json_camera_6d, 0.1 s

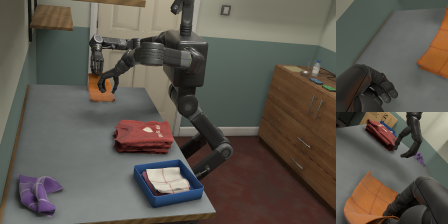R -407 -227 2114, -4 99 12, 29 12 -95, 0, tips 14 38 126, 20 52 126, 3 52 128, -13 47 122, -27 49 110. L -306 -113 1838, -13 91 40, 97 19 -13, 30, tips 15 -24 124, 21 -69 125, 4 -69 125, -12 -70 121, -28 -72 109. Base. Camera 784, 13 -91 -40
{"right": {"position": [-0.407, -0.227, 2.114], "rotation": [0.956, 0.003, 0.293, 0.291, 0.124, -0.949], "gripper": 0.000, "thumb": [0.014, 0.038, 0.126], "index": [0.020, 0.052, 0.126], "middle": [0.003, 0.052, 0.128], "ring": [-0.013, 0.047, 0.122], "little": [-0.027, 0.049, 0.110]}, "left": {"position": [-0.306, -0.113, 1.838], "rotation": [0.196, -0.373, 0.907, 0.973, 0.193, -0.131], "gripper": 0.030, "thumb": [0.015, -0.024, 0.124], "index": [0.021, -0.069, 0.125], "middle": [0.004, -0.069, 0.125], "ring": [-0.012, -0.070, 0.121], "little": [-0.028, -0.072, 0.109]}, "base": [0.000, 0.000, 0.000]}

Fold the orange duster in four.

{"right": {"position": [-0.402, -0.229, 2.100], "rotation": [0.956, 0.005, 0.294, 0.285, 0.233, -0.930], "gripper": 0.000, "thumb": [0.018, 0.065, 0.115], "index": [0.020, 0.040, 0.121], "middle": [0.004, 0.041, 0.122], "ring": [-0.013, 0.047, 0.122], "little": [-0.027, 0.049, 0.109]}, "left": {"position": [-0.306, -0.113, 1.838], "rotation": [0.196, -0.373, 0.907, 0.972, 0.193, -0.130], "gripper": 0.030, "thumb": [0.015, -0.024, 0.124], "index": [0.021, -0.069, 0.125], "middle": [0.004, -0.069, 0.125], "ring": [-0.012, -0.070, 0.121], "little": [-0.028, -0.071, 0.109]}, "base": [0.000, 0.000, 0.000]}
